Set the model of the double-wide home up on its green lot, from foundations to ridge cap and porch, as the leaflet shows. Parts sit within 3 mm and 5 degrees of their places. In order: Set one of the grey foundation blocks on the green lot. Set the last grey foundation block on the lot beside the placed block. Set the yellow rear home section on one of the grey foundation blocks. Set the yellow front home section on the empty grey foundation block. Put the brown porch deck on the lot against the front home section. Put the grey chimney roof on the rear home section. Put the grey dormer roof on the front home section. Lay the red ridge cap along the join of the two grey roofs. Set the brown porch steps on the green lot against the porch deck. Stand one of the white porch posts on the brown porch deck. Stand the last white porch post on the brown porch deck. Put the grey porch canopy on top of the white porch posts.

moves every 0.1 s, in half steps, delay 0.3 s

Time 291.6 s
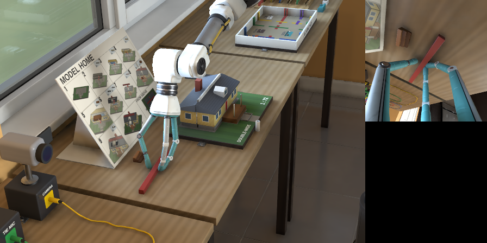C529 R473734610487591461595500468016t500468699i504502700m494502700e542637701

Rt500505500
Rt500505500
Rt500501500
Rt500508498i488493495m513494495
R502496498t500518494i476486487m525486487
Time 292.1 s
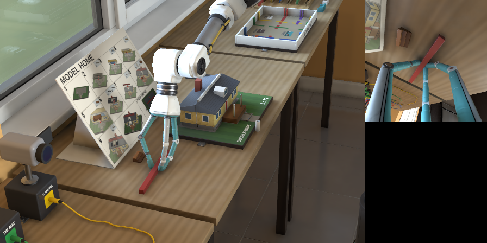C529 R473734610487591461595500468011t500476699i504502700m494502700e542637701

R502476498t500524491i469482482m532483482
R504446499t500518494i475486487m526487486
R505410505i476486487
R510388514t500516495
R523382534
R535388557500502500500
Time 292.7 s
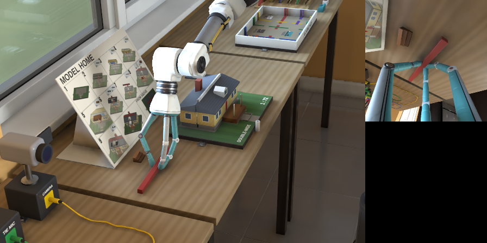C529 R473730610487591462595500468006t500479698i503502699m496502700e542635703

R551406584
R560428601
R568450615498502500500t500519494i473484485m529484484
R569464619
R571472623498504500500t500516495i476486487m525486487
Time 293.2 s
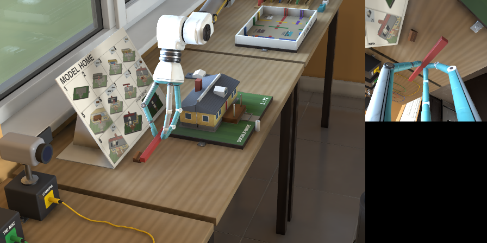C529 R478709620486591462594501467006t500479698i503502699m496502700e547623720

R571476623
R571476623
R571476621498502500500
R571476621498504500500
R573478622
